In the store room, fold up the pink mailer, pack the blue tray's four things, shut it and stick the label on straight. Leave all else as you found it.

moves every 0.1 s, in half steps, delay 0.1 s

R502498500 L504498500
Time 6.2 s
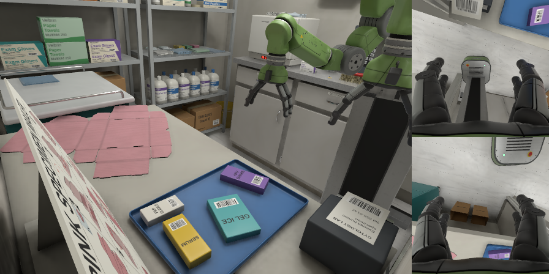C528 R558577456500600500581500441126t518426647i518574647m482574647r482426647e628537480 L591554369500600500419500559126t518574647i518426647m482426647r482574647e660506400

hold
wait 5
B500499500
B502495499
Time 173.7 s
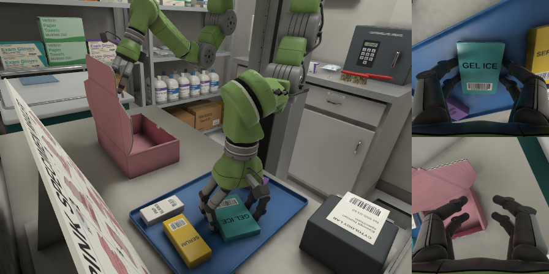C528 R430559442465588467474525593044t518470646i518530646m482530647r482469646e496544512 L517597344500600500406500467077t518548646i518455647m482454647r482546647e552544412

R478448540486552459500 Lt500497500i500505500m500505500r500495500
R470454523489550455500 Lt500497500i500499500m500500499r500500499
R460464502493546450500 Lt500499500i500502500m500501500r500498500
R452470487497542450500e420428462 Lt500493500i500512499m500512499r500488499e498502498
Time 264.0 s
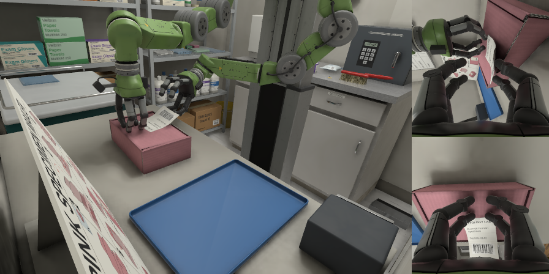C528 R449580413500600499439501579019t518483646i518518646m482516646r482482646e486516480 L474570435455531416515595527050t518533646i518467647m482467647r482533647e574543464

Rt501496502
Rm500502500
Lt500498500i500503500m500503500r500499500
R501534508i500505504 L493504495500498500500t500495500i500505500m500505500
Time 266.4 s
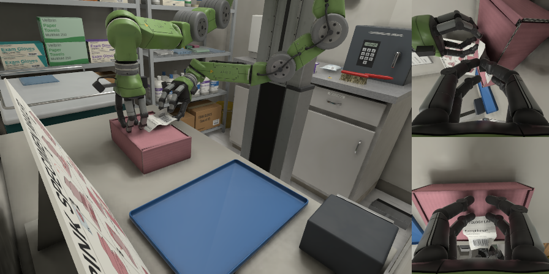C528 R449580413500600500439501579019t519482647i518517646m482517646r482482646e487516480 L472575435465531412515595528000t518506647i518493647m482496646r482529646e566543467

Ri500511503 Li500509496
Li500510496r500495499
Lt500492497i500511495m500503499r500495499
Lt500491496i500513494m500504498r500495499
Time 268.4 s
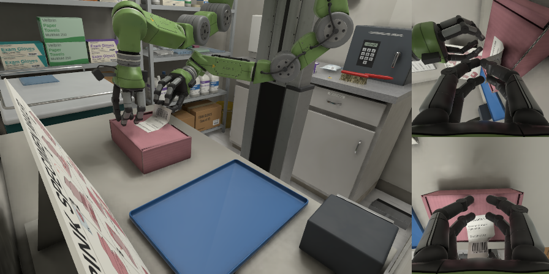C528 R446574411490599492439500579021t519482647i518518647m482517646r482482646e490519484 L468568431457532415518595527000t518506647i518493647m482501644r482521646e570542465

R496498498493500511500 L488508485500508502500
R500498500 L493516493t500492497i500512495m500504498r500495499
L498520498t500491496i500513494m500504498r500495498
L500520500i500514494
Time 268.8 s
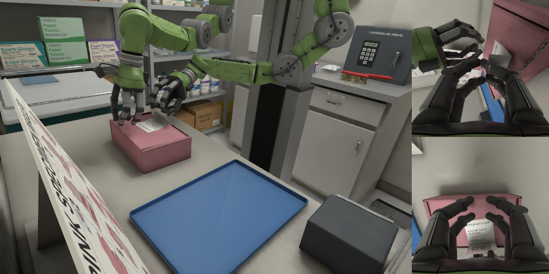C528 R445574410484598488439500579021t519482647i518518647m482517646r482482646e492523486 L466570428453531417518595526000t518505647i518494647m482504643r482518645e571543464

L502514500
Lt500491496
Lm500503498
hold
L502502502500502498500
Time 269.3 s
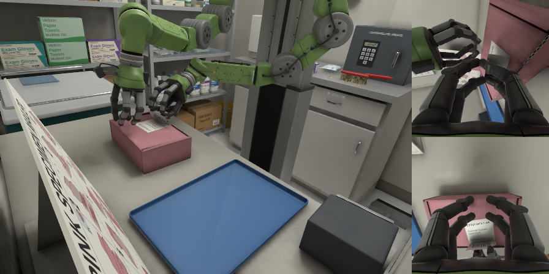C528 R445574410484598488439500579021t519482647i518518647m482517646r482482646e492522486 L466572428453531417518595526000t518504646i518493647m482505643r482517644e570544464

L504502504500510498500
L509502505500520500500
L513502507500526500500t500497499i500508497m500497502r500503501
L515502509500528500500t500498499i500507497m500496502r500504501
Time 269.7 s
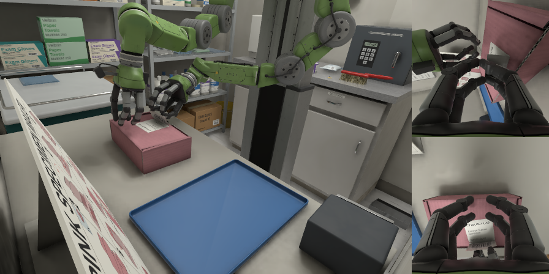C528 R445574410484598488439500579021t519482647i518518647m482517646r482482646e492522486 L466572428448531421520595524000t518503646i518493647m482505643r482517644e574544463

L519504506504524498500t500500499i500505497m500495502r500502501
L522504504510516495500t500506499i500499498m500490502r500498501
L517498506514508495500t500510499i500493499m500486502r500495501
L513502509511502493500t500506500i500495500m500491502r500490501
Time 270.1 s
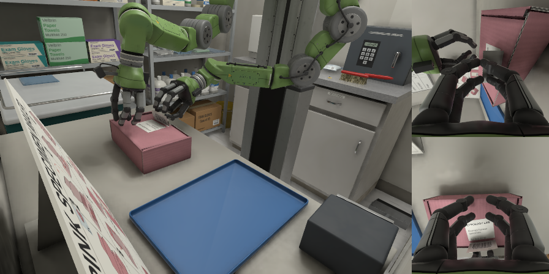C528 R445574410484598488439500579021t519482647i518518647m482517646r482482646e492522486 L469573429436534431525594524000t518506646i518493647m482499645r482520645e585544462

L509504507511500491500t500508501i500491501m500489501r500498501
L507504507511500489500t500503501i500495501m500494501r500499501
R500498502 L503502506511500489500t500507500i500492500m500491500r500507500
L502502504509500489500t500501500i500499500m500498500r500502500
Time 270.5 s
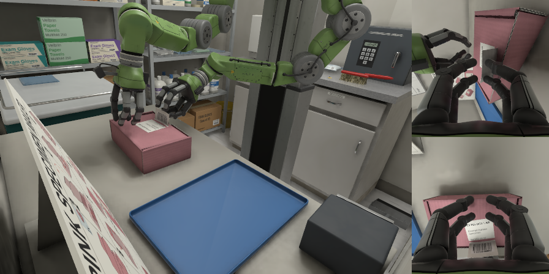C528 R445574410484598488439500579021t519482647i518518647m482517646r482482646e492522486 L471574431438544435531590532015t518516647i518485647m482486647r482514647e586542461

L500498500509500491500t500506500i500495500m500494500r500506500
L500498498511500491500i500495500m500494500r500505500
L498496500509500493500r500505500
L500498502504500496500t500502500
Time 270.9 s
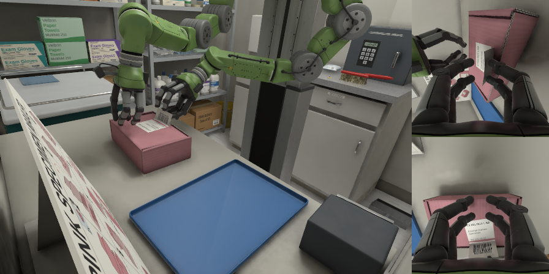C528 R445574410484598488439500579021t519482647i518518647m482517646r482482646e491522486 L471574431441553439537585538025t518521647i518480647m482480647r482520647e585540462

hold
hold
hold
hold
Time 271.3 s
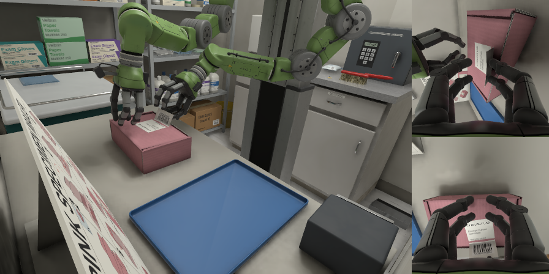C528 R445574410484598488439500579021t519482647i518518647m482517646r482482646e491522486 L471574431442555440538584539030t518523647i518477647m482477647r482523647e584540462

hold
L502498504
L505496508
hold
L504496504
L502498502
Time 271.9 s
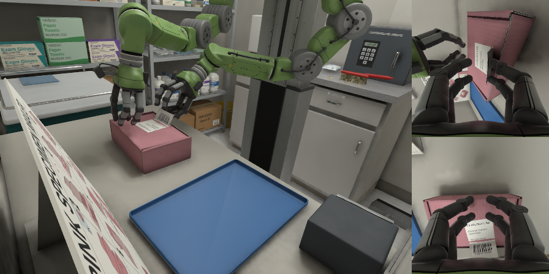C528 R445574410484598488439500579021t519482647i518518647m482517646r482482646e491522486 L471574431442555440538584539030t518523647i518477647m482477647r482523647e584540462

hold
Lt500498500i500502500m500502500r500498500
R502504504502500498500 L504502504t500495500i500505500m500505500r500495500
R507508505 L507504505502500498500
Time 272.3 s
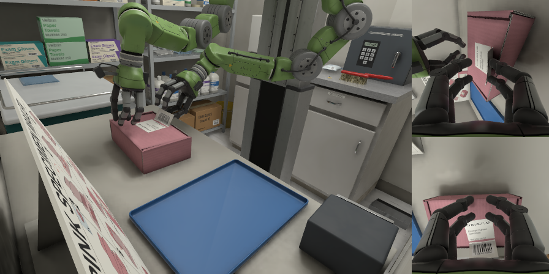C528 R445574410484598488439500579021t519482647i518518647m482517646r482482646e491522486 L471574431442555440538584539030t518523647i518477647m482477647r482523647e584540462

R509512507504500496500 L505506506t500495500i500505500m500505500r500495500
R509514507504500496500 L502506502502500498500t500495500i500505500m500505500r500494500
R505514506504500496500 L500508502502500498500t500495500i500505500m500505500
R505516506 L500506502502500498500t500495500i500505500m500505500r500494500
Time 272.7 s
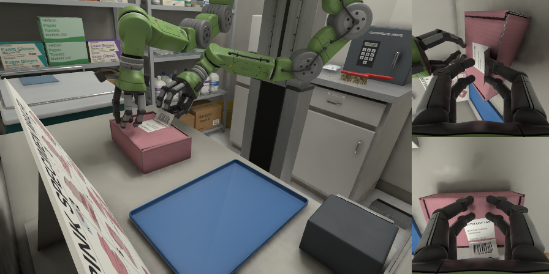C528 R447577411487599490439500579021t519482647i518518647m482517646r482482646e491522485 L472575432443556440539583540018t518516647i518483647m482483647r482517647e584540462

R504516504500502498500 L502506502502500498500t500495500i500506500m500505500r500494500
R504516502 L504504504502500498500t500495500i500506500m500505500r500494500
R502514502500500500500 L504504504502500498500t500495500i500506500m500505500r500494500
R502518504m500500501 L502506504t500495500i500506500m500505500r500494500
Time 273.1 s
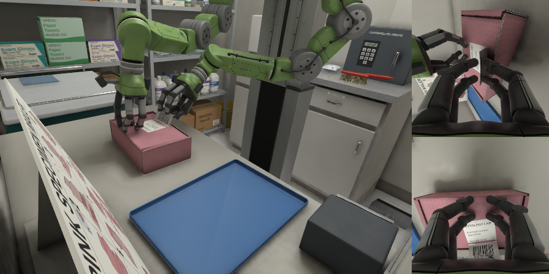C528 R447579412488599491440500580021t519482647i518518647m482518646r482482646e491523485 L472576432444558441541582541005t518510647i518489647m482489647r482510647e584540462

R502522504r500499501 L500506502502500500500t500496500i500505500m500506500
R502526504 L500506502t500496498i500508497m500507497r500493497
Lt500490494i500517490m500517491r500485491
Rm500500502r500499502 Lt500484491i500525485m500524485r500476485
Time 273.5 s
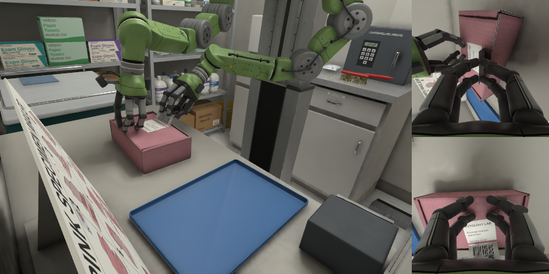C528 R447580412488599491440500580021t519482647i518518647m482518646r482483646e491522485 L473577433444559442541581542000t518506647i518492648m482492648r482506647e584540462

Lt500484491i500523486m500523487
Rr500498502 Lt500485492m500522488
Lm500521488r500478487
Li500522488
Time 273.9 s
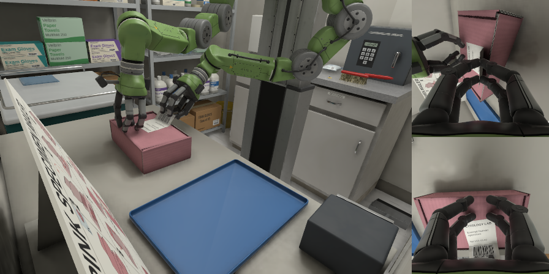C528 R447579411488599491440500580021t519482647i518518647m482519646r482483646e491522485 L473578433444559442541581542000t518505645i518494646m482494646r482505646e584540462

Rm500499502r500497502
hold
hold
hold
